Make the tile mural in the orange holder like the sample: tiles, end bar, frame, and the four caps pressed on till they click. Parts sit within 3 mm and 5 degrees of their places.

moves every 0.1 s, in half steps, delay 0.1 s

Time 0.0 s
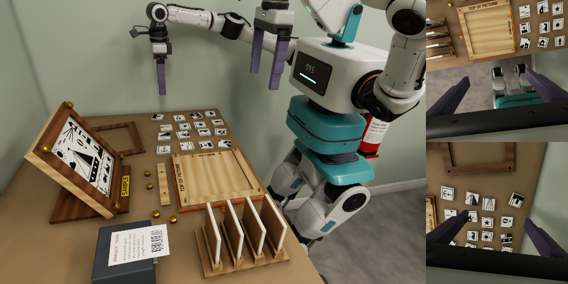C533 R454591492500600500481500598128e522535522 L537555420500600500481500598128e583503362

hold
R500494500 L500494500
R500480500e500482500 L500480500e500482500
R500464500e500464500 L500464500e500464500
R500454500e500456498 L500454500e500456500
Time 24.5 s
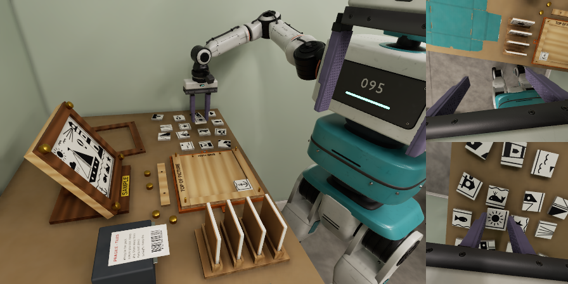C533 R493623486500600499405500468047e558531515 L552542327500600500451500587128e614489287

R498474418498464500500
R499488414498464499500
R500498411496466499500
R500500411496466501500
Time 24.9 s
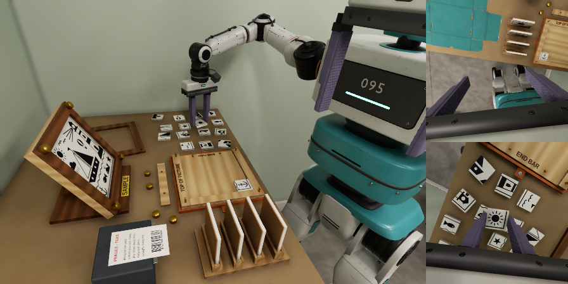C533 R493618468501600498417500444047e552535514 L552542327500600500451500587128e614489287

R498500412496466501500
R498500412496466501500
R498500412498466500500
R500500411498466500500
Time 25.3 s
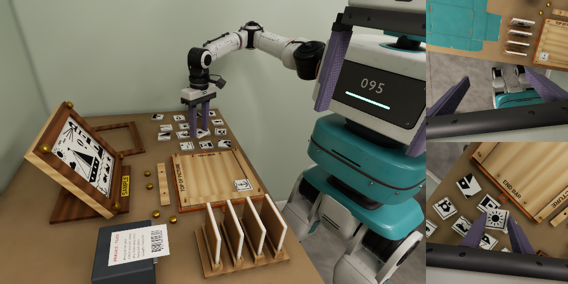C533 R493618448501600496435498424047e541541510 L552542327500600500451500587128e614489287

R498500412496464501500
R498500412496464501500
R498500412497466503500e442534451
R500500411497466503500e442528442
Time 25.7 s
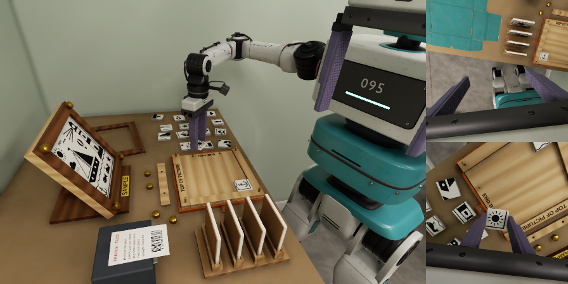C533 R492618429501600495458496409047e527550501 L552542327500600500451500587128e614489287

R498500412497466503500
R500500411496466501500
R500500411496466501500
R498500412497466503500
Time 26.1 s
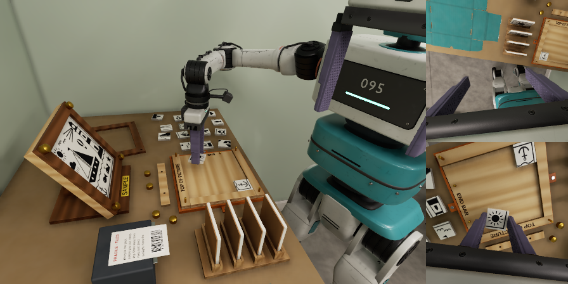C533 R493618409502600493483494402047e515557487 L552542327500600500451500587128e614489287

R498504412497466503500
R499508416497466503500
R500514428497466503500
R499518447495468503500
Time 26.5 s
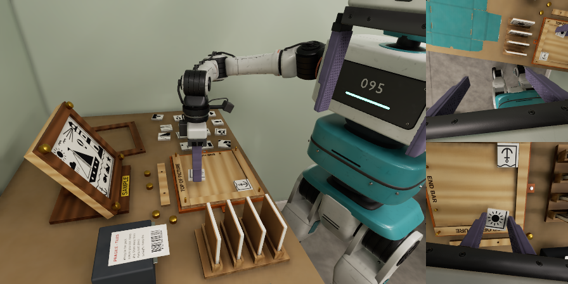C533 R492619391502600492509492401047e506562471 L552542327500600500451500587128e614489287

R499514471497480503500
hold
hold
hold
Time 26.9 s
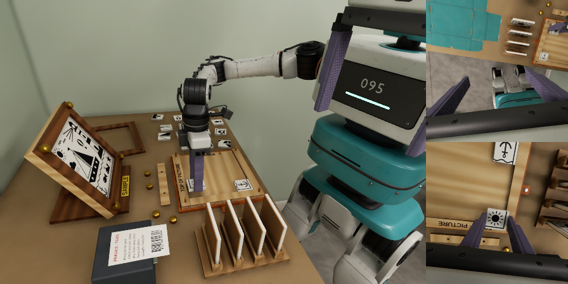C533 R492622385502600491521491403047e505564465 L552542327500600500451500587128e614489287

hold
hold
R500498502
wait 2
R500500500
hold
R500502500500500500504
R502516501
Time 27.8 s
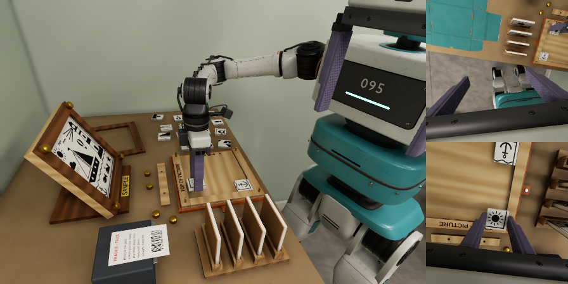C533 R492621385502600491521490403047e505564465 L552542327500600500451500587128e614489287

R502530501500498500500
R500532502
R500524500
R498514499
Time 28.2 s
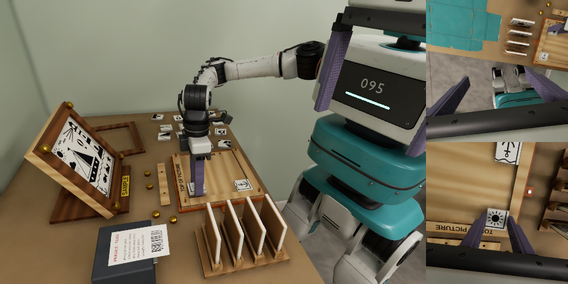C533 R493627386502600491522491403047e505566466 L552542327500600500451500587128e614489287

R495506497
hold
R498500500500500500510
R498500500500500500506
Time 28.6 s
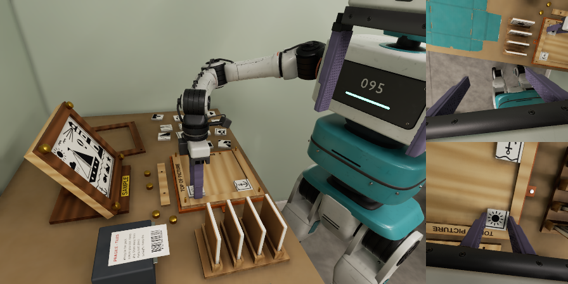C533 R492629386502600491522491403047e506567465 L552542327500600500451500587128e614489287

hold
hold
hold
hold
R500500498
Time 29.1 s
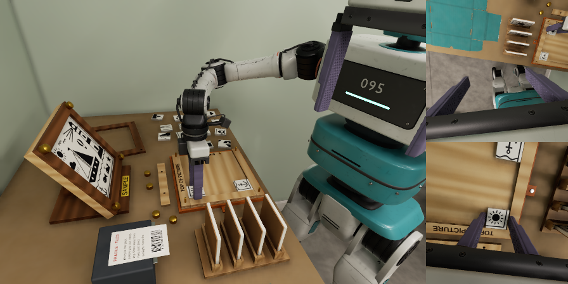C533 R492629386502600491522491403053e506567465 L552542327500600500451500587128e614489287

R500500494
R501500489
hold
hold
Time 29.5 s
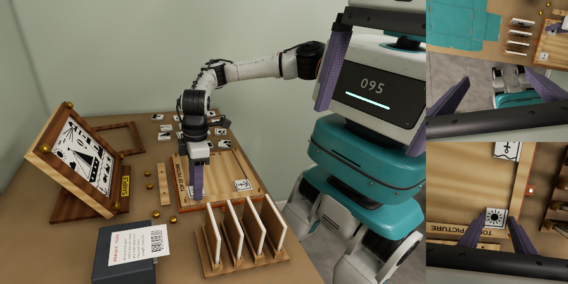C533 R492628384502600491522491403053e505567464 L552542327500600500451500587128e614489287

hold
R500484500
R500468508500500500506
R496464534500500502500
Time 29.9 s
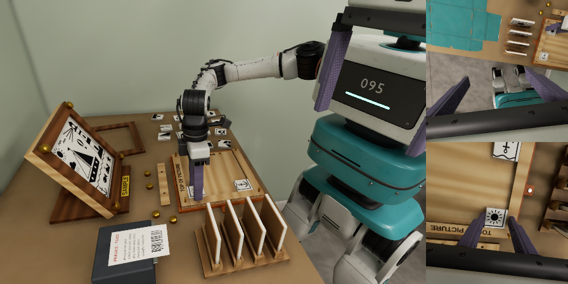C533 R492627384502600491522491403053e505566464 L552542327500600500451500587128e614489287

R491470562502500501500
R488482582504498499500
R486494590504498499500
R487500594504498501500
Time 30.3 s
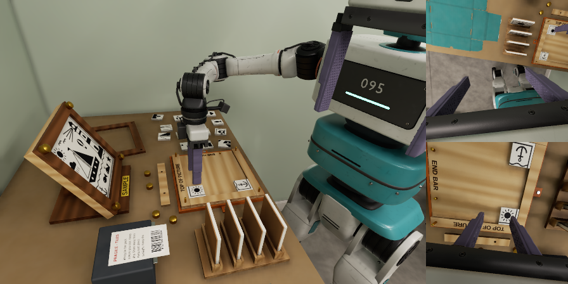C533 R490621396501600492522492403059e508562474 L552542327500600500451500587128e614489287

R485500595504500501500
R485500595504500501500
R487500594504498499500
R487500594504498499500
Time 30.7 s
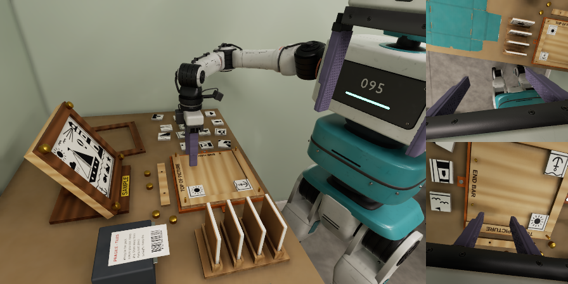C533 R487621417500600495523495403059e517557489 L552542327500600500451500587128e614489287

R485502595504500501500
R485504595504500501500
R486506590504498501500
R488514575504498501500
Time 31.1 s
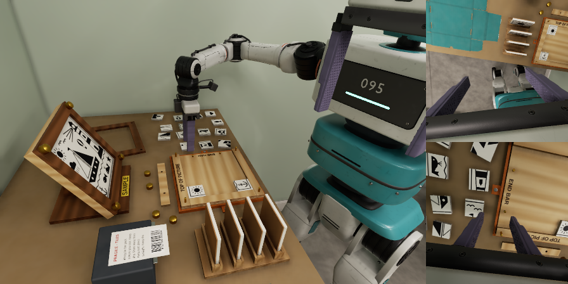C533 R484621438500600497524497403059e527551501 L552542327500600500451500587128e614489287

R491522556
R493516531504500499500
hold
R500500500
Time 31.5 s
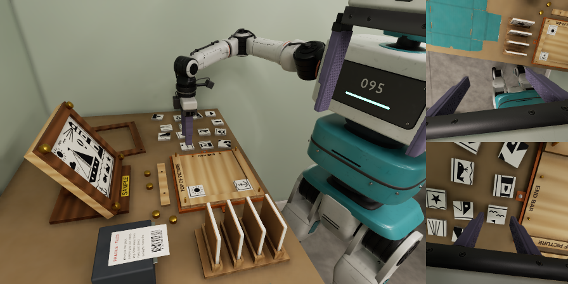C533 R482625450500600500525500403059e532548505 L552542327500600500451500587128e614489287

hold
R500502500
R500514500
R501528498499500502500
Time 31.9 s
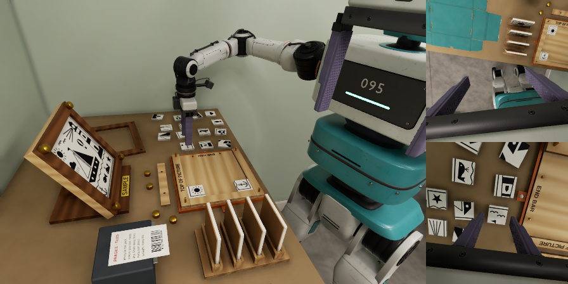C533 R481625450500600500525500403059e532548505 L552542327500600500451500587128e614489287

R501532498
R500526500500500500500
R500516500
R500510500
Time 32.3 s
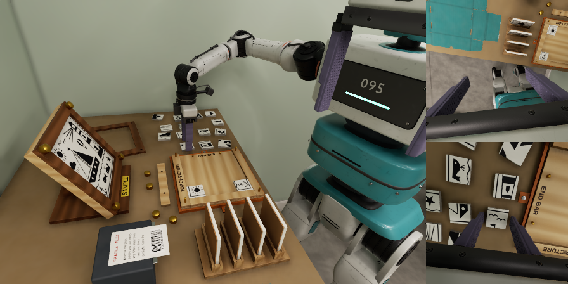C533 R482631450500600500525500403059e532548504 L552542327500600500451500587128e614489287

hold
hold
R500500500500500500460
R500500500500500500460
R500500500500500500460
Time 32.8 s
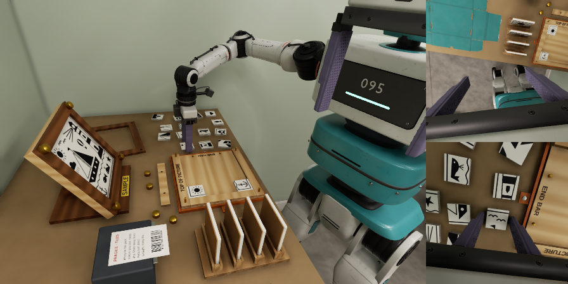C533 R482632450500600500525500403059e532549504 L552542327500600500451500587128e614489287

hold
R500500500500500500490
R500500500500500500490
R500498500500500500490
R500484500
R501468496500502500500
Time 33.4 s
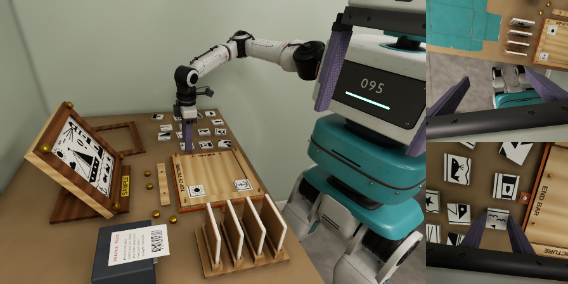C533 R482632450500600500525500403047e532549504 L552542327500600500451500587128e614489287

R504460474498516500500
R508456449498528499500
R511456429497534497500
R510460419496536499500e461514469
